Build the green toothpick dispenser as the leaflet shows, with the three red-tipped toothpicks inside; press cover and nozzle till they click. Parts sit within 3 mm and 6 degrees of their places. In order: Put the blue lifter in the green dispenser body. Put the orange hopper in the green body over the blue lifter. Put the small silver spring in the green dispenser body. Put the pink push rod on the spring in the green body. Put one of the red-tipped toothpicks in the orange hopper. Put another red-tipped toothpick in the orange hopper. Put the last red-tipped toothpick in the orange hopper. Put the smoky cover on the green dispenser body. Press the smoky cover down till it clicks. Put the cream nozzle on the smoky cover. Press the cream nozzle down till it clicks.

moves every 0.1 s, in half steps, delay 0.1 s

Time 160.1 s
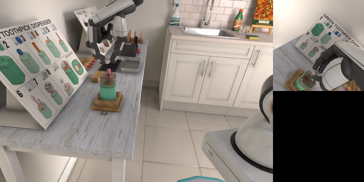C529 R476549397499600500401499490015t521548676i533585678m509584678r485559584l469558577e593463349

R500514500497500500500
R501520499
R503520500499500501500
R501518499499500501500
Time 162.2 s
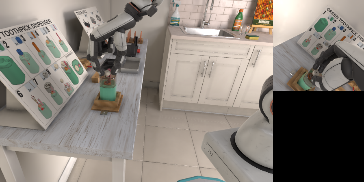C529 R476561397498600497401498490020t521545677i533588678m509587678r485559584l469558577e590464351

Rt500495500r500498506l501497504
Rr500498506l501498504
Rr500498505l501498504
Rr500500503l501500503
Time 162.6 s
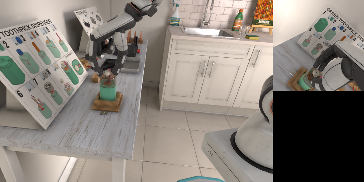C529 R476561397498600497401498490031t521540676i534593678m509593678r486557590l470555581e590464351

Rr500500503
R500490500l500501502
R500474500
R501460499499500501500
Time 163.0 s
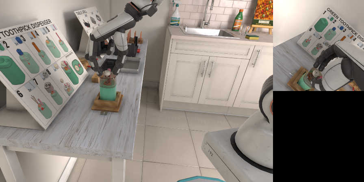C529 R476559397498600497401498490032t521540676i534593678m509593678r486557593l469556584e591464351

R503452500
R503462500499500501500
hold
R500498500
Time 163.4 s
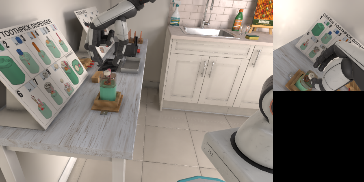C529 R477551397497600496401497490032t521540676i534593678m509593678r486557594l469556585e592463349

R500500500
hold
Rt506502500i501507501m500502501
Rt539518497i503536500m500517505r500499507l501499502
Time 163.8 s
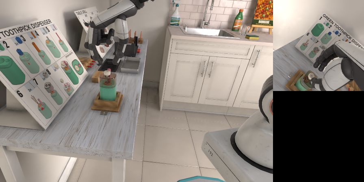C529 R477551397497600496401497490033t523540677i534595679m509594678r486557594l469556585e592463349

Rt565546479i504567491m500564504r498513549l499501523
Rt563570456i503592465m498590489r491573576l490532557
Rt527579440i501568464m497593465r490634542l475592550
Rt489565449i499533476m497554469r493622498l473612509
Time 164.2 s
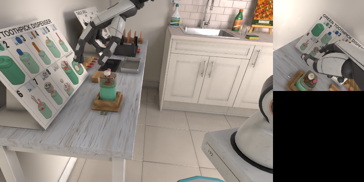C529 R476551397497600496401497490053t598624623i538696647m507700661r476661668l452619649e592463350

Rt485534471i500508492m499522483r498566474l480579478
Rt491509494i498496503m499502499
Rt500488509i491468525m499475516r500491506l498503497
Rt493469518i486422538m499400521r503434524l503475517
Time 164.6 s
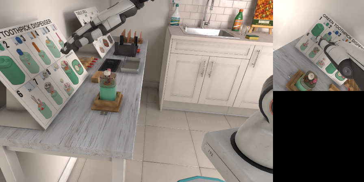C529 R476551397497600496401497490032t583643610i534689653m506703658r476694649l440671624e592463349

Rt477450516i491389527m502363474r508376494l517415518
Rt458440501i497408507m503393436r509383440l526391473
Rt459450494m504457443r506436431l521421443
Rt474473491m501492477l513473452
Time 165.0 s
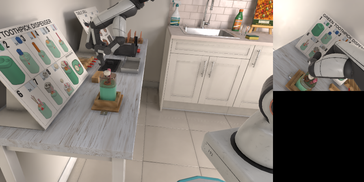C529 R477551397497600496401497490000t541570622i524573678m509562613r485557604l467555597e592463349

Rt488491493i500496499m500498491r501498490l504498483
Rt496497496i500496499m500500493r500500492l501500493
R503496500498498507500t498498498i500496499r500501494l500501494
R508488503492494518500t498498498i500496499r500501496
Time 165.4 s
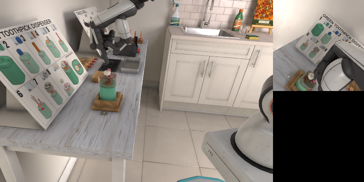C529 R476551397495600496401495489000t532564617i524571678m509562606r486557595l468555586e593463349

R513484505489492526500t498499498
R513484505487492528500t498499498
R511492503488494525500
R510508505489494521500
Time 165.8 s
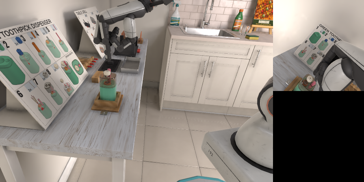C529 R478548398477596487404475485000t530563614i525567676m509562606r486557594l468555585e595463348

R506522503492496515500
R503532500495498507500
R501528499
R501514499
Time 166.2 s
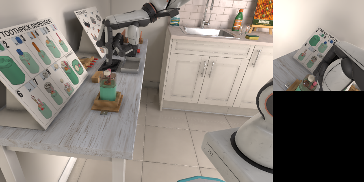C529 R478554398470594482407467484000t530563614i525567676m509562606r486557594l468555585e593463351

hold
hold
R500510500
R499522499
R500526497
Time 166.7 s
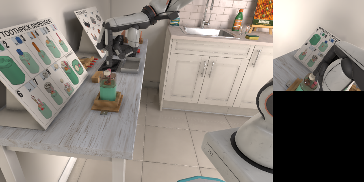C529 R478555398471594482407468484000t530563614i525567676m509562606r486557594l468555585e592464352

R501520499
R501516499
R501518499
R501524499
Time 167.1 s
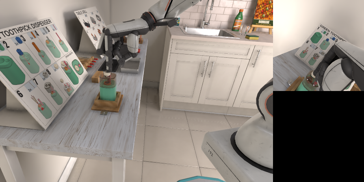C529 R478559398470594482407467484000t530563614i525567676m509562606r486557594l468555585e591464353

R503528500i500502501
R501536501
R500540500
R500542500
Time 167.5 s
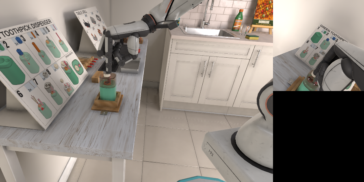C529 R478560398469593482407466484000t529563614i525568677m509562606r486557594l468555585e590464353

R500548500i499501500
R500550500
hold
R500550500i499502501
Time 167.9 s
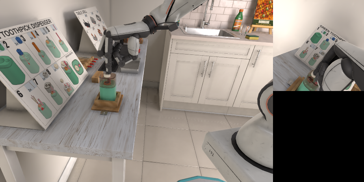C529 R478560398467593482408465485000t529563614i524568677m509562606r486557594l468555585e590464354

Ri499503501
Ri499502501
Ri500499500
Ri499500500
R500546500
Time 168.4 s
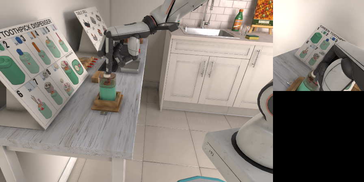C529 R478560398467593482408465484000t529563614i524568677m509562606r486557594l468555585e590464354

R500532500
R500514500
R497494500
R497476500i500499500
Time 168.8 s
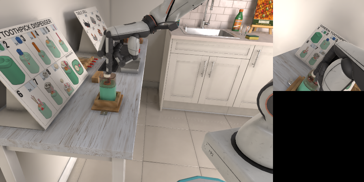C529 R478560398470594482407467484000t529563614i524568677m509562606r486557594l468555585e591464353

R500456500
R504444499
R510426496
R517412492
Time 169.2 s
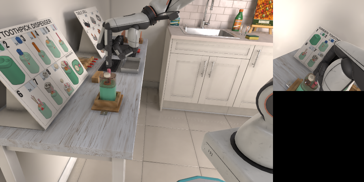C529 R479550398470594483407468484000t529563614i524568677m509562606r486557594l468555585e595463349

R535406487
R546414482
R546428482
R536448486
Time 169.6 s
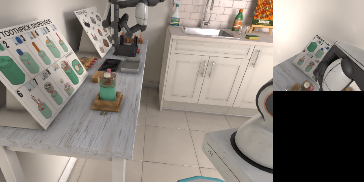C529 R487531395470594483407467484000t529563614i524568677m509562606r486557594l468555585e603464339

R519472491
R506492497
hold
hold
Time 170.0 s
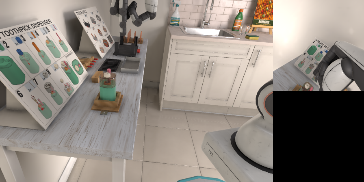C529 R490526394470594483407468484000t529563614i524568677m509562606r486557594l468555585e605464336

hold
hold
Rt500500503i499504502m500500501
Rt499498525i498524506m499501516r500499507l500499502
Rt496474554i500552506m498516546r499503537l501496520
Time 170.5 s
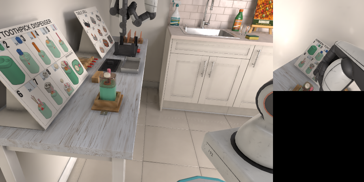C529 R490526394470594483407468484000t529563616i524569677m509562607r486557594l468555585e605464337

Rt494442557i503563502m497557565r497531568l499514554
Rt494429532i506553495m498575551r495579567l492561565
Rt497451507i506531494m499559521r498579537l492592536
Rt498478498m500530502r500551508l494571504
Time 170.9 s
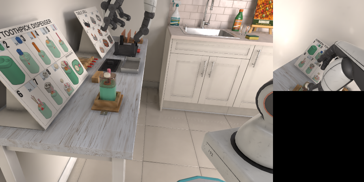C529 R490526394471594482407468484113t523499678i528640679m505626678r482611673l464593654e605464337

Rt499491498m500516499r501521498l500528493
Rr500512498l500509495
R500500500i500501500r500508499
hold
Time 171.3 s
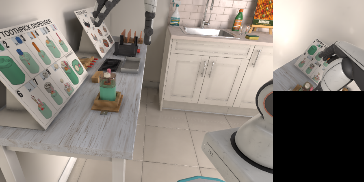C529 R490526394470594483407468484136t521484675i530648677m505649677r482648673l461642648e605464337

hold
hold
hold
hold
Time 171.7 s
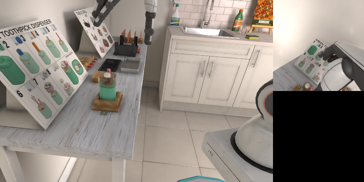C529 R490526394470594483407468484136t521484675i530649677m505649677r482650673l461643648e605464337

hold
hold
hold
hold
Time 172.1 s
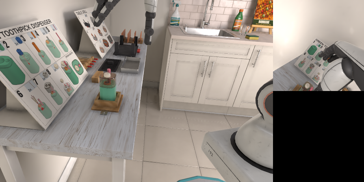C529 R490526394470594483407468484136t521484675i530649677m505649677r482650673l461643648e605464337

hold
hold
hold
hold
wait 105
done
